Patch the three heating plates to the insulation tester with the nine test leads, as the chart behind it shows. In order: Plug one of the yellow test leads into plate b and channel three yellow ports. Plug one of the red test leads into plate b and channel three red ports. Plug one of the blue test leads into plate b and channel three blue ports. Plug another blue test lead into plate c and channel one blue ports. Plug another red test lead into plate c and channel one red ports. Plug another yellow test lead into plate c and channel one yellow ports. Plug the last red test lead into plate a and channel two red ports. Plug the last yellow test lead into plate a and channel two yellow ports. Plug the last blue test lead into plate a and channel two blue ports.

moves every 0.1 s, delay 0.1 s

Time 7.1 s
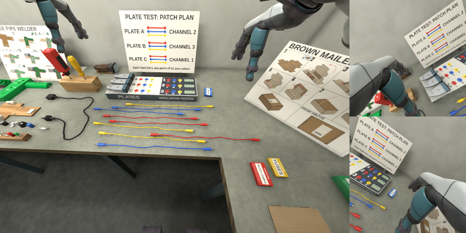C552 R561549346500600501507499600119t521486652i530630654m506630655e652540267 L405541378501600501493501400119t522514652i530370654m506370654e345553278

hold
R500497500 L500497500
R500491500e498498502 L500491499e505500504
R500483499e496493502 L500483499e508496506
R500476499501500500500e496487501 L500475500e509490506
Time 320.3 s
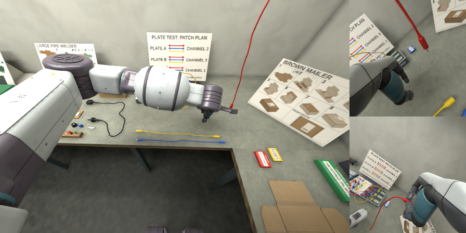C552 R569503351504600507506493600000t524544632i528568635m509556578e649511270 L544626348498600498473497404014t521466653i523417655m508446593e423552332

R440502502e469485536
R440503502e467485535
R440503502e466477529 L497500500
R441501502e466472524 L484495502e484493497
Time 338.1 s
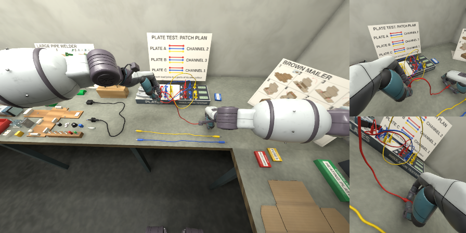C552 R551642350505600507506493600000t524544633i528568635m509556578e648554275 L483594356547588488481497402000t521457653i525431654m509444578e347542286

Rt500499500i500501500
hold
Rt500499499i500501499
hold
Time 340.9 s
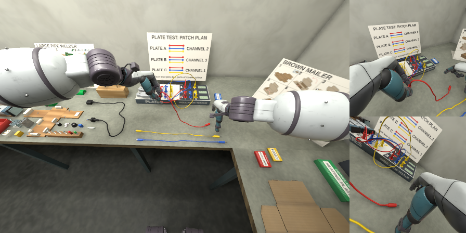C552 R559629350505600507506493600085t522487652i522629653m509555593e655546266 L483593356547588488481497402000t522457653i526431655m509444578e347541286

hold
R501500501500499501500t499505501i500499500 L503497500
R502499501499498501500t500509501i500496501 L507493501t504484495i501514495
R503499501t500511501i500493502 L511490501
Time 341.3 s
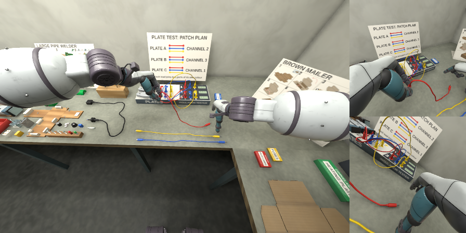C552 R560629350504600507505493600082t521489652i522628653m509555593e655546265 L483593356547588488481497402000t522457653i526430655m509444578e348541287

R503498501499498500500t500511500i500491501 L512489501
R503499502499498500500t500510500i500490501 L513487501
R503498502499497500500t500510500i500490500 L513485501
R503498502499497500500t500511500i500490500 L515484501t501489497i501510497
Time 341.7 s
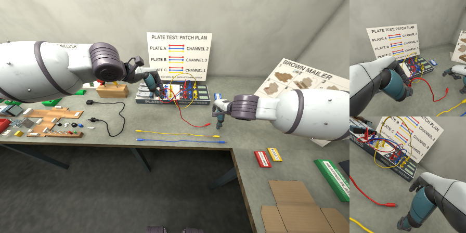C552 R561629350504600505502495600062t522503653i522617655m509555593e656545264 L488588356547588488481497402000t523456653i524430655m509444578e351540291

R503498502498497501500t500511500i500490500 L515485501t501493498i501506498
R504498502498497501500t500511500i500490500 L516485502
R504498502498497501500t500511500i500490500 L515485502e511490513
R504498503499496500500t500509500i500489500 L515484502
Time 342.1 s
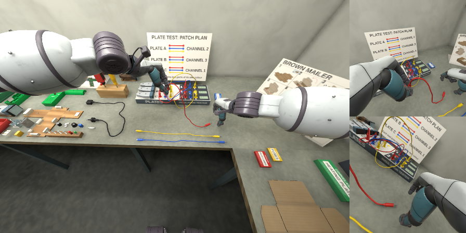C552 R562628351503600503498497600041t522517653i522603655m509555593e657544262 L494582356547588488481497402000t523456653i524429655m509444578e355537296

R504498503499496500500t500509500i500489500 L515484501
R503498502499497501500t500508500i501489500 L515485501
R503498502498497501500t500508500i501490500 L515484502
R503498502498497501500t500499500i500498500 L516484502
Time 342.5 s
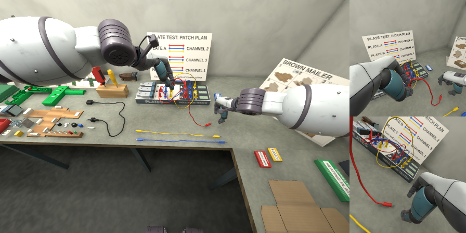C552 R564627352502600502493499600023t522528653i522589655m509555593e657543261 L500575357547588488481497402000t523456653i524429655m509444578e360534301

R503498502499497500500t501507498i501491498m500500498 L515485501
R503498501499498500500t499500500i500497500m499500500 L515486501t500494498
R503498501499498500500t499502501i500497501m500500501 L514485501
R503499502499498501500t500501501m500500501 L513486501e510490509
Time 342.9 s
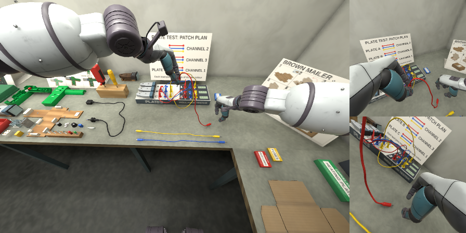C552 R565626352502600499489501599017t521531653i523583655m508554592e658542260 L507569357547588488481497402000t523457653i524429655m509444578e365532305

R502499502499498500500t501506499i501494499m500500499 L512488501
R502499501499498500500t500502500i500499500m499500500 L511490501
R501499501499498500500i500501500m500500501 L509491501
R502499501m500500501 L507492501
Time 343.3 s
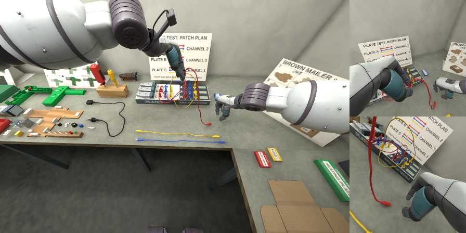C552 R566626353502600498486502599013t522534653i523581655m508554592e658542260 L511565357547588488481497402000t523457653i524429655m509444578e369529308

R501499501499499501500 L506493500
hold
R501500500500499500500
R500500500
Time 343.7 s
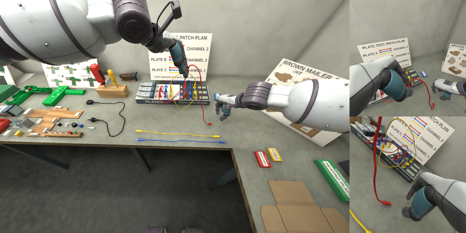C552 R566626353501600497485503599014t521533653i523582655m508554593e658541259 L513563357547588488481497402000t523457653i524429655m509444578e370528309

hold
L500500500
Lt499493498
R497502498501498500500 L500499500
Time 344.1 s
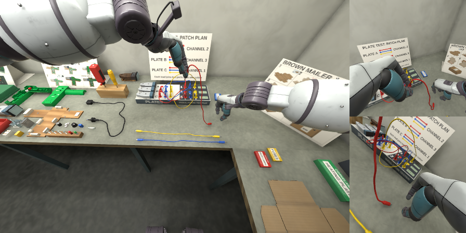C552 R566626353502600498485503599014t521533653i523582655m508554593e658541259 L513563357547588488481497402000t523457653i524429655m509444578e370528309

R493504495504493499500 L500498500
R488507492506488498500 L500496500
R484509491507485497500 L500496500
R482510490508484498500e500505499 L500496500
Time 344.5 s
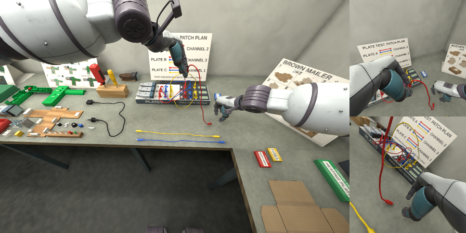C552 R562628351504600505471497596014t521533653i523582655m508554593e659543259 L513562357547588488481497402000t521457653i524429655m509444578e370528309

R483511490507485498500e500503500 L500496500
R484511490506488499500 L500496500
R484511491503493499500 L500496500
R487510493
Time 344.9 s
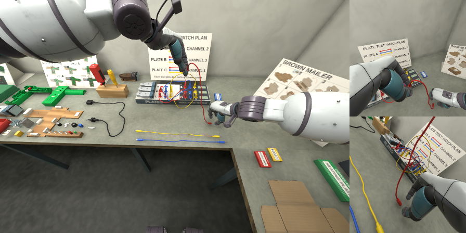C552 R556632348505599513456490589014t521533653i523582655m508554593e658545259 L513560357547588488481497402000t521457653i524429655m509444578e370527309

hold
R498502499 L500500501
hold
hold
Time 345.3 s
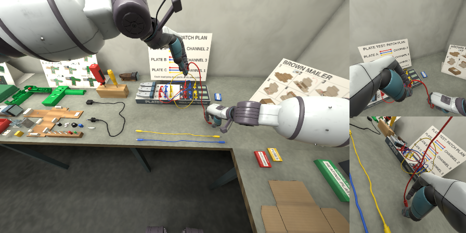C552 R553634347506599514455490589014t521533653i523582655m508554593e657546261 L513560358547588488481497402000t521457653i524429655m509444578e370527309

R499501500t500503500i500498500
R498502500t500506500i500495500
Rt500506500i500495500
Rt500505500i501494500
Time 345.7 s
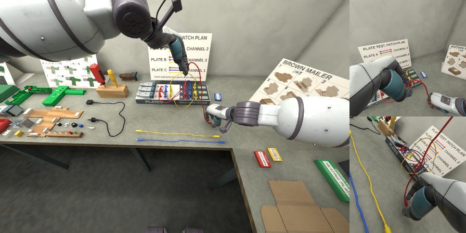C552 R553634347506599514455490589009t521537653i523579655m508554593e657547261 L513560358547588488481497402000t521457653i524429655m509444578e370527309

Rt500505500i501494500
Rt500505500i501495500
Rt500505500i501494500
Rt500501500i500498500
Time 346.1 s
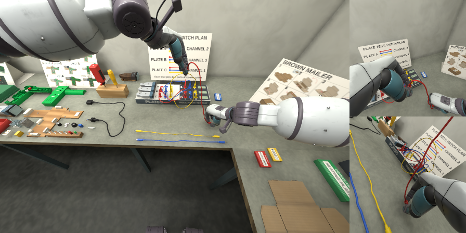C552 R553634347506599514455490589000t522543654i524573655m508554593e657547261 L513560358547588488481497402000t521457653i524429655m509444578e370527309

Rt501506498i501493498m500500499
Rt501512495i502488495m500499496
Rt502517494i503484494
Ri502485494m500500496
